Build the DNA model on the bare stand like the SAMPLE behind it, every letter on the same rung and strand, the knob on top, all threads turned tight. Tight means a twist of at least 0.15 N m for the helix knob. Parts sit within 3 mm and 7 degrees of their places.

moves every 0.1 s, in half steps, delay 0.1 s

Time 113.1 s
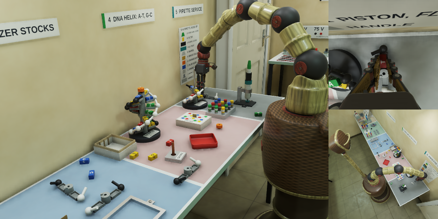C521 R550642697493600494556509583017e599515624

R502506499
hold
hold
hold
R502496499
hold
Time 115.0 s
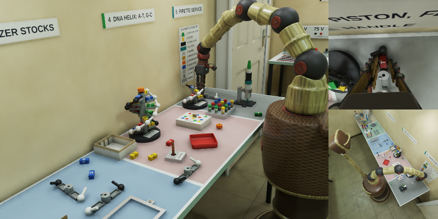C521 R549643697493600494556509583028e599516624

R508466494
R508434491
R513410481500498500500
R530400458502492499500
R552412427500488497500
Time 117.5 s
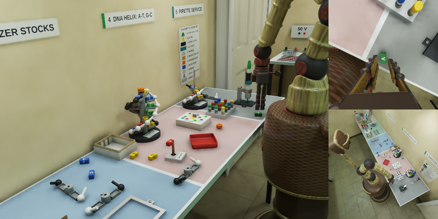C521 R614635608500600500506500600028e637475561

hold
R502498499
R502508499500502500500
R502520499500504500500
R502528499
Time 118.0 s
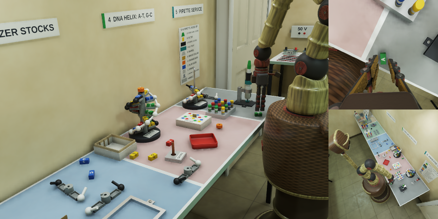C521 R614638608500600500508500600028e635476564

R500526500
R500520500
R502514499
R503506500
hold
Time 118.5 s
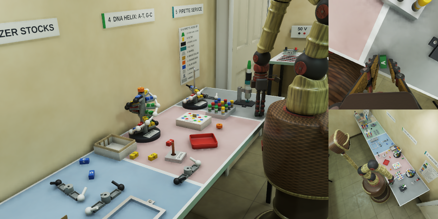C521 R614643608500600500508500600028e633478568

R502498499
hold
hold
R502496499500500500484
hold
hold
R502498499
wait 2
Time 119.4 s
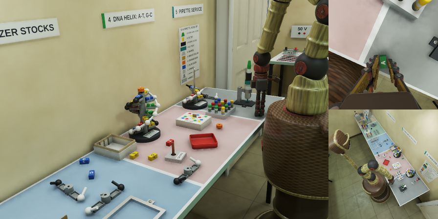C521 R614643608500600500508500600018e633479569

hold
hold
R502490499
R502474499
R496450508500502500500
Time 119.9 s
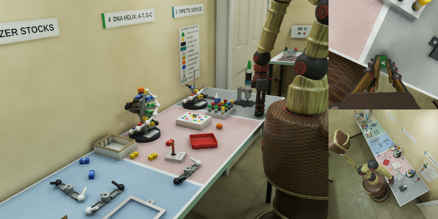C521 R614642608500600500508500600017e633478568

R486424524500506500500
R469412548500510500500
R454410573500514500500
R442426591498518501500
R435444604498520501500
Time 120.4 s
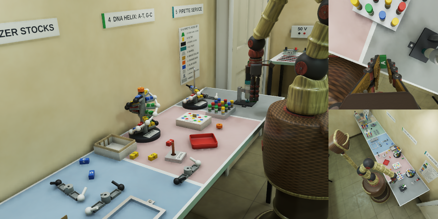C521 R607624618500600501516499599018e637473560

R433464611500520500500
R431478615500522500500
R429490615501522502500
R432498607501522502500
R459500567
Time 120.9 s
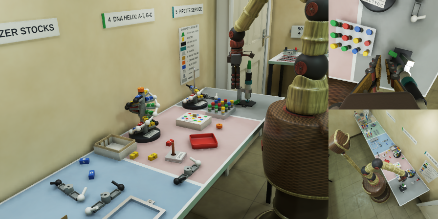C521 R588618649501600499535501594012e624477582

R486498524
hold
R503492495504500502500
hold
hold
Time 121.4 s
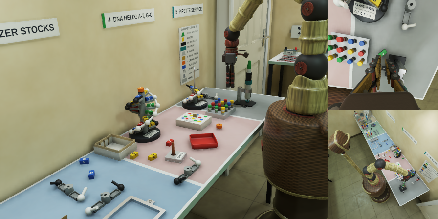C521 R586617652500600500537500593012e623478584

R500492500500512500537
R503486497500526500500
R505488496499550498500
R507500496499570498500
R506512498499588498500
